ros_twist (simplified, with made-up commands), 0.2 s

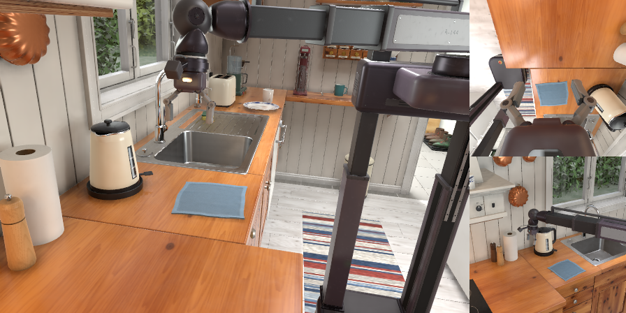R 476 -642 352, 14 1 -99, 4 -100 -1, 70. Camera 1110 -437 540, -92 -16 -36, -19 98 5

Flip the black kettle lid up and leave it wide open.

twist: {linear: {x: -0.214, y: -0.199, z: 0.002}, angular: {x: -0.01, y: -0.05, z: 0.01}}
gripper: {position: 0.070}
